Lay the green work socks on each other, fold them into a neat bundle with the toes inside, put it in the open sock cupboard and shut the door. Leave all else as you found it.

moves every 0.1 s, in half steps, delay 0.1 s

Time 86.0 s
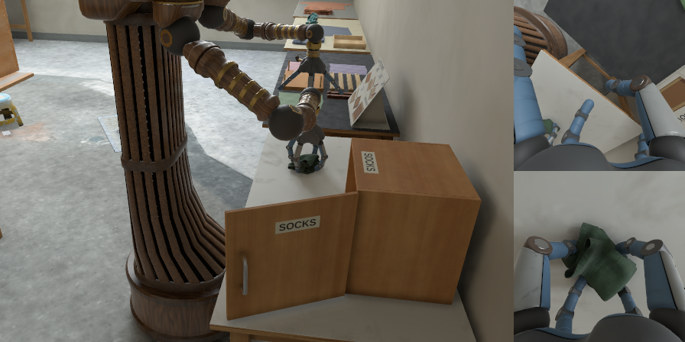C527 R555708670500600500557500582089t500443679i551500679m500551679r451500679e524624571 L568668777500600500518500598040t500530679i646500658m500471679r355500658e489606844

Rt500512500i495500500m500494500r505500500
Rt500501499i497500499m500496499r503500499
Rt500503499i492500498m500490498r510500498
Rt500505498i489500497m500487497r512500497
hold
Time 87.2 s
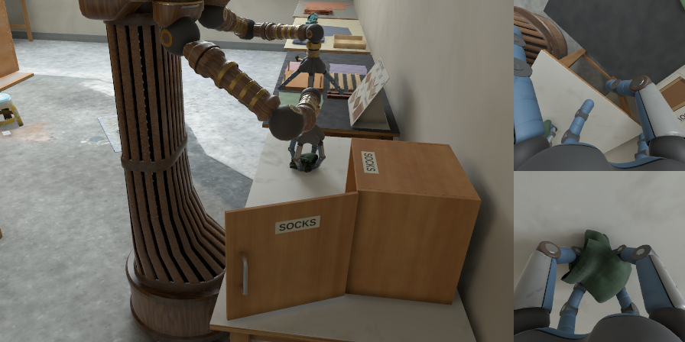C527 R555708669500600500557500582054t500459678i533500676m500533676r469500676e524624571 L568668777500600500518500598040t500530679i646500658m500471679r355500658e489606844

R497480492i502500501m500502501r498500501
R496464486i501500501m500501501r499500501
R496450483i501500501m500501501r499500501
R498444482r499500501
R497444479e505470483
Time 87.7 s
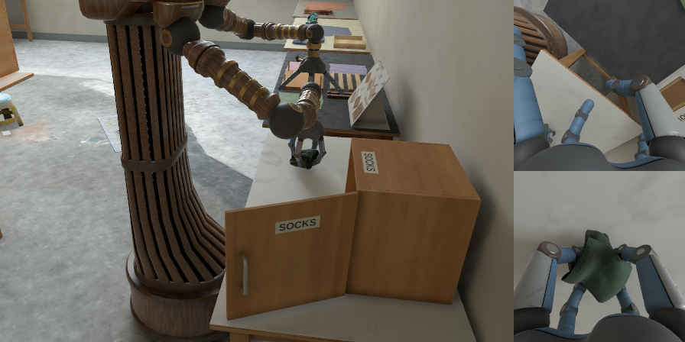C527 R555699667500600500557500582058t500458679i535500678m500536678r466500678e524620567 L568668777500600500518500598040t500530679i646500658m500471679r355500658e489606844

R499444480e505468483
R495448482e503472484
R496460486
R498474490
R498488493
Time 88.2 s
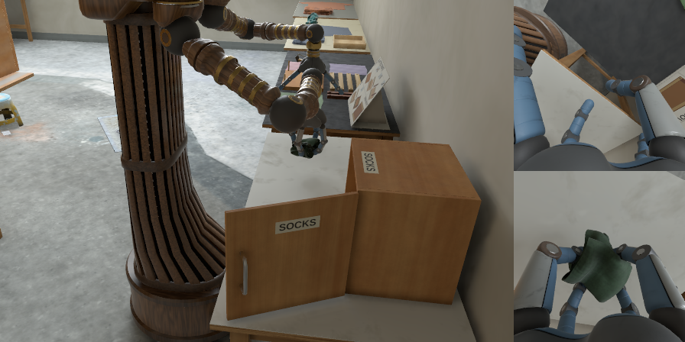C527 R554687662500600500557500582058t500458679i536500678m500536678r466500678e524614562 L568668777500600500518500598040t500530679i646500658m500471679r355500658e489606844

hold
hold
R497498500
hold
hold
hold
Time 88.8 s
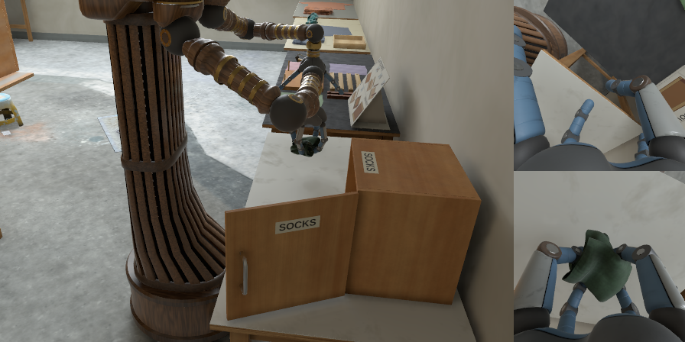C527 R554686662500600500557500582058t500458679i536500678m500536678r466500678e524614562 L568668777500600500518500598040t500530679i646500658m500471679r355500658e489606844

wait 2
R497498489500500497500
R494498476501502496500
R488498457501502493500
R485498439501504490500
R480496420501506487500e442490430
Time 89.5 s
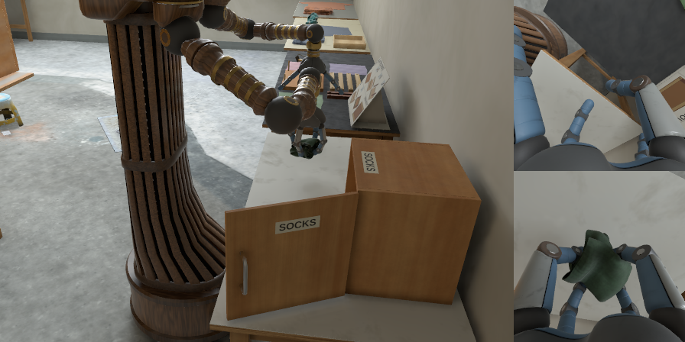C527 R553686656504600500558497581058t500458679i536500678m500536678r466500678e520614557 L568668777500600500518500598040t500530679i646500658m500471679r355500658e489606844

R477496405500506484500e426484418
R476498398499506483500e413486414
R474498397499506483500e403484416
R474496397499508483500e395482420
R475496395499508483500e387480426
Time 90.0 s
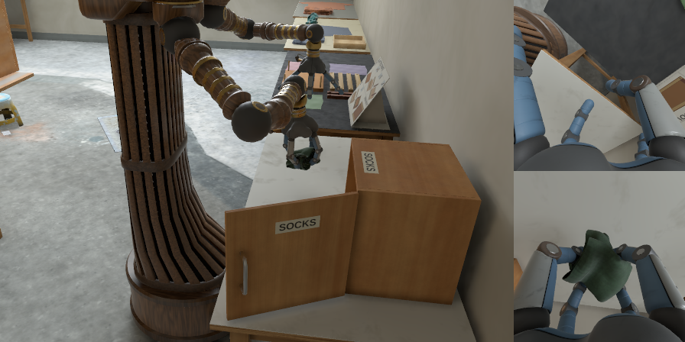C527 R547685629520598500562488578058t500458679i536500678m500536678r466500678e498610535 L568668777500600500518500598040t500530679i646500658m500471679r355500658e489606844

R474498397499506483500e378478432
R477496397500506482500e370474441
R477498397500508482500e365474450
R478498395499508483500e369470461
R484498398499508483500e368470468
